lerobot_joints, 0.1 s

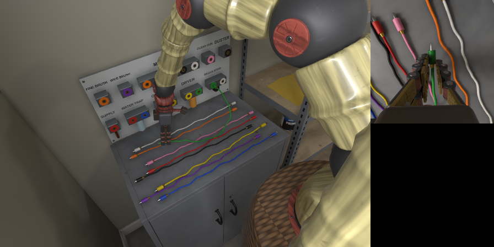R joints -16 42 36 69 18 31 -75, 642 228 59, -1 16 -99, 97 -23 -5, 12. Torso joints 461. Base. Camera -45 309 781, 71 -19 -68, -36 -93 -11
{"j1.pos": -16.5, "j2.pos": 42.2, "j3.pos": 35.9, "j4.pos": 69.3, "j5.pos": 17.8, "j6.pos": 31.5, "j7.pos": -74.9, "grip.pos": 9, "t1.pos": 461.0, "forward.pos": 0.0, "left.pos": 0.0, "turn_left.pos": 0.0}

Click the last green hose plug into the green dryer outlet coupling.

{"j1.pos": -13.4, "j2.pos": 40.1, "j3.pos": 36.0, "j4.pos": 71.3, "j5.pos": 17.6, "j6.pos": 30.6, "j7.pos": -69.0, "grip.pos": 0, "t1.pos": 461.0, "forward.pos": 0.0, "left.pos": 0.0, "turn_left.pos": 0.0}
